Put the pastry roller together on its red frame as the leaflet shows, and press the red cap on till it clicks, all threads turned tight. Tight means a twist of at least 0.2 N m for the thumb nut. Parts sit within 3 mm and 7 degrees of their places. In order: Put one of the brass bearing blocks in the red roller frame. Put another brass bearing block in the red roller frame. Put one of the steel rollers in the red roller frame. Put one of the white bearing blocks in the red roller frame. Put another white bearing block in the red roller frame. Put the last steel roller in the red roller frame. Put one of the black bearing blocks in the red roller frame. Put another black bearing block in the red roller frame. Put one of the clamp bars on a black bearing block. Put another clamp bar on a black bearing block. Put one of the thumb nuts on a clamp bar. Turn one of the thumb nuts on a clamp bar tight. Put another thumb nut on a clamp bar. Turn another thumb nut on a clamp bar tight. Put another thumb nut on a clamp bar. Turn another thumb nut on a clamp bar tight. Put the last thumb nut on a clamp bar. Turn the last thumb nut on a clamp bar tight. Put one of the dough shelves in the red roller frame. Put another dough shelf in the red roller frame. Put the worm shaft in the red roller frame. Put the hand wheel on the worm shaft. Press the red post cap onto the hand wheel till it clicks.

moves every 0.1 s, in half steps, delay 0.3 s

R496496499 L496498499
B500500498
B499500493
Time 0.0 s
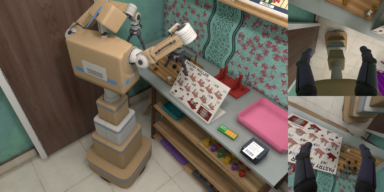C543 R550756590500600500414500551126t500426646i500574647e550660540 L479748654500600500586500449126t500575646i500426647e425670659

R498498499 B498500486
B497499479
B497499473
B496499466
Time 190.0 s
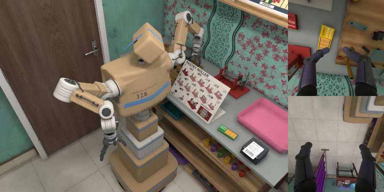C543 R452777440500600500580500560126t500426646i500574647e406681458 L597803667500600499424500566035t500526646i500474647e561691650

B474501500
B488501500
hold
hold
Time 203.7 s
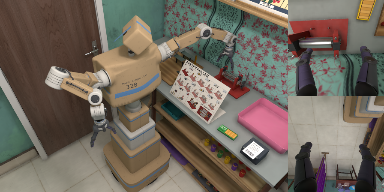C543 R438777459500600500580500560126t500426646i500574647e392681478 L658793651501600498441503581126t500575646i500426646e597708633

L414504519502544498500t500490500i500511500e463434515
L386506525502558500500t500494500i500512500e455426510
L371506528502566500500t500495500i500512500
L369508527502570500500t500495500i500511500
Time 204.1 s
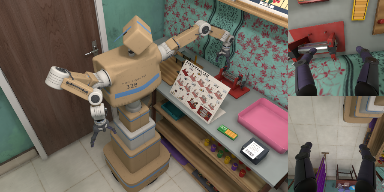C543 R438777459500600500580500560126t500426646i500574647e391681478 L648794653502600498458503591104t500561646i500440647e592698636

L365512529502572502500t500494500i500512495
L369510529502570502500t500492500i500512491
L372510542502572502500t500492500i500514485e482480499
L381510552502570502500t500492497i500511488e491496507
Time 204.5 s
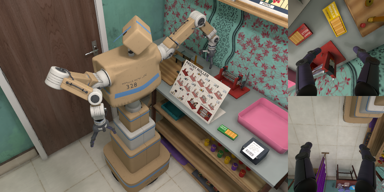C543 R437777459500600500580500560126t500426646i500574647e392681478 L620797660502600499508501600082t500554646i500455646e583685637

L393516557502568502500t500492494i500510493e498510520
L403524552500564502500t500492491i500508498
L407538528500558502500t500489488
L409550503502554502500t500489490
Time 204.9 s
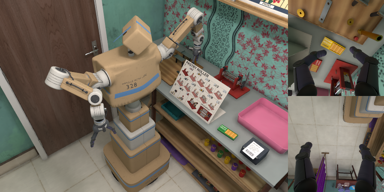C543 R437777459500600500580500560126t500426646i500574647e392681478 L595800670501600499557500582056t500543643i500471631e580683639

L423550486502544502500t500491494i500502500
L441544483502534500500t500494497
L463538487502520500500t500495499
L481530492500510500500t500505503i500504499
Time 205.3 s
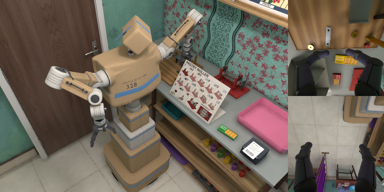C543 R437777459500600500580500560126t500426646i500574647e392681477 L578808673500600499582500557038t500531632i500476631e581688644

L490522497t500497500i500500499
L496516500i500499500
L498510502
L498506502
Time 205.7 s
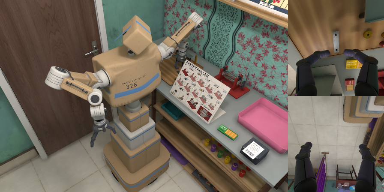C543 R437777459500600500580500560126t500426646i500574647e392681477 L572816670500600499589500546034t500529632i500478630e583696649

L498502500
hold
hold
hold
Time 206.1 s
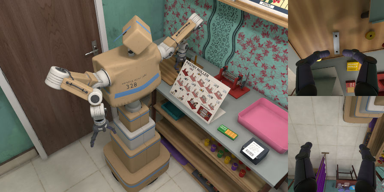C543 R437777459500600500580500560126t500426646i500574647e392681477 L572819670500600500589500546030t500524630i500477631e584698650

hold
hold
L500498502
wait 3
L498518500
L500538500
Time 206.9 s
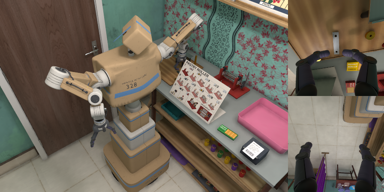C543 R437777459500600500580500560126t500426646i500574647e392681477 L572819670500600500589500546030t500524630i500477631e584698650

L502548500
L500546500502498500500
L500538502
L498524502
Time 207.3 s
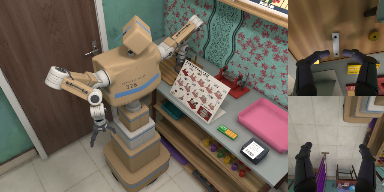C543 R437777459500600500580500560126t500426646i500574647e392681477 L572825670500600499589500546030t500524630i500477631e585702652

L496514500
L498508500
L498504502
hold
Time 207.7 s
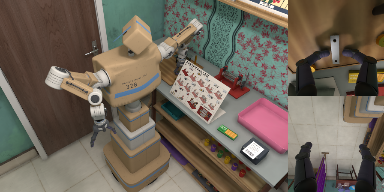C543 R438777459500600500580500560126t500426646i500574647e392681477 L573832670500600500589500546030t500524630i500477631e586710654

Li500501500
Lt500497499i500506498
Lt500494497i500511496
Lt500491496i500514494
L498494500t500492497i500511495
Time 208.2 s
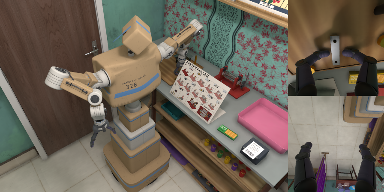C543 R437777459500600500580500560126t500426646i500574647e392681478 L573833670500600500589500546030t500523629i500477630e587712654

L498474500t500493499i500509497
L498454500t500493498i500510497
L502434502500498500500t500492498i500511496
L510424505498494500500t500491496i500513494
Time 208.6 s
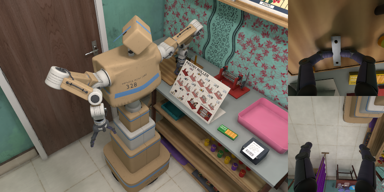C543 R438777459500600500580500560126t500426646i500574647e392681477 L573833670500600500589500546016t500518627i500486627e587712654

L533426513498480500500t500491496
L557436519500466500500t500491496i500514493
L577446512500454502500
L591454497500444502500
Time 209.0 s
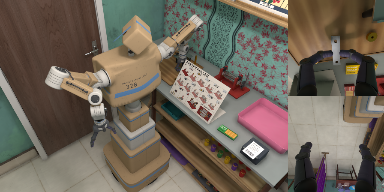C543 R437777459500600500580500560126t500426646i500574647e392681477 L574819671500600500587500550015t500516629i500485629e583696649

L595458470500438500500
L593462447500438498500
L599462446500436498500
L608460457500434500500
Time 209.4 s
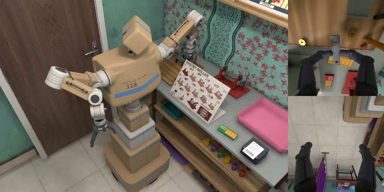C543 R437777459500600500580500560126t500426646i500574647e392681477 L590809672499600500568500574015t500516629i500485630e582690645

L615460467498432500500
L617462471498434498500
L615464473500436498500
L614464475500436500500
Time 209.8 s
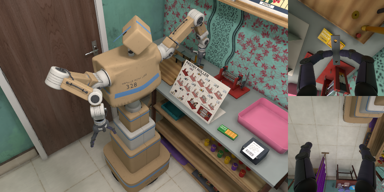C543 R437777459500600500580500560126t500426646i500574647e392681478 L611802662499600501526500596014t500516629i500485630e582686639

L608466475500438500500
L598468478500444498500
L580478482500456496500
L561488487500466496500
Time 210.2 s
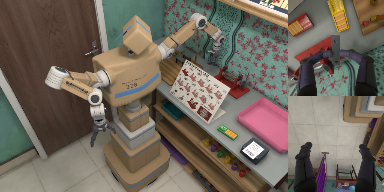C543 R438777459500600500580500560126t500426646i500574647e392681478 L640793655498600500472500596014t500516629i500485630e591696637

L535502493500480498500
L518510497500490498500i500515491
L506514500500496498500
L500512500
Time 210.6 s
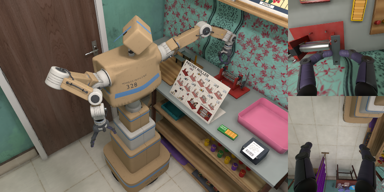C543 R438777459500600500580500560126t500426646i500574647e391681478 L657790651499600500444500583014t500516629i500485630e598707632

L496508500
L496504502
hold
hold
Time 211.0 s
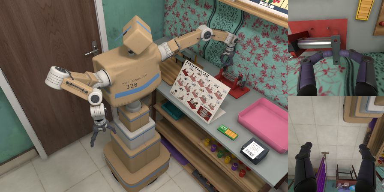C543 R438777459500600500580500560126t500426646i500574647e391681478 L658794651499600500441500581014t500516629i500485630e599710632

hold
hold
hold
L496494500
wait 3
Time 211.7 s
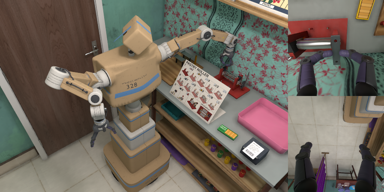C543 R438777459500600500580500560126t500426646i500574647e391681478 L658795651499600500441500581015t500516629i500485630e599710632

L496504500
L496512500500498498500
L496512500
L496506500
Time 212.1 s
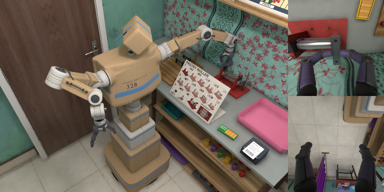C543 R438777459500600500580500560126t500426646i500574647e391681478 L658795651499600500441500581015t500516629i500485630e599711632

L496502500
hold
hold
hold
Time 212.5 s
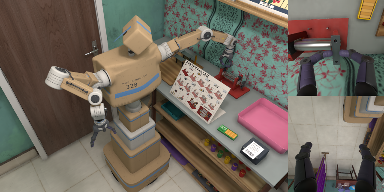C543 R438777459500600500580500560126t500426646i500574647e391681478 L658798651500600500441500580015t500516629i500485630e599711632

L496504500
L496512500
L496512500
L496508500
L496502500500500500500
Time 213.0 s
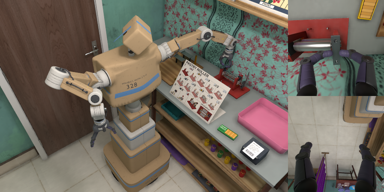C543 R438777459500600500580500560126t500426646i500574647e391681478 L658799651500600500441500580015t500516629i500485630e599712632

hold
hold
Lt500493497i500512494
L496500502t500498499i500504498
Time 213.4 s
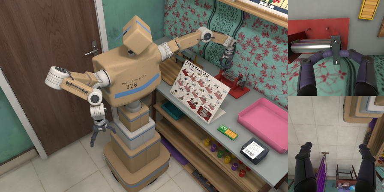C543 R437777459500600500580500560126t500426646i500574647e391681478 L658801651500600500441500581015t500516629i500485629e599713632

Lt500501500i500499500
Lt500503500i500497500
Lt500505500i500495500
Lt500507501i500493501
Lt500504500
Lt500502500i500497501
